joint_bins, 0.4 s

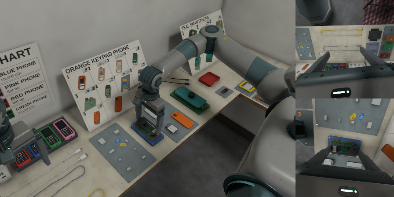R joints 94 27 -100 112 -90 81 2, 534 -73 850, 0 0 -100, 99 -12 0, 113. L joints 110 62 -95 98 101 -101 37, 576 430 1026, 0 0 -100, 0 100 0, 128. Torso joints 629. Base. Camera 134 476 1616, 44 -59 -67, -78 -63 4

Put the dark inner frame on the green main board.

127 127 128 128 127 128 129 210 128 128 128 128 128 128 128 255 128 128 128 128
